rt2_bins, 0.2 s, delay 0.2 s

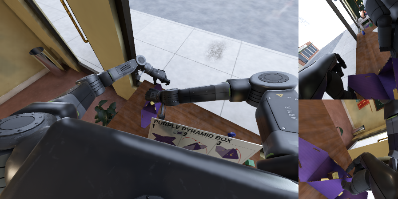R 358 73 93, 37 -5 -93, 7 100 -2, 13, tips 15 27 124, 15 66 125, 7 43 73, -10 40 64, -21 39 58. L 490 33 92, -3 -36 -93, 3 93 -37, 29, tips 16 -17 107, 16 -77 108, 6 -44 74, -10 -40 66, -21 -39 60. Base. Head 15 61. Camera 56 18 663, 46 12 -88, 25 -97 0

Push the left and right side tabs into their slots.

0 128 128 128 128 128 128 222 128 128 128 128 128 128 128 128 128 128 128 128 128 128 128 123 128 130 128 133 126 179 128 128 128 128 128 128 128 128 128 128 128 128 128 128 128 128 128 128 128 128
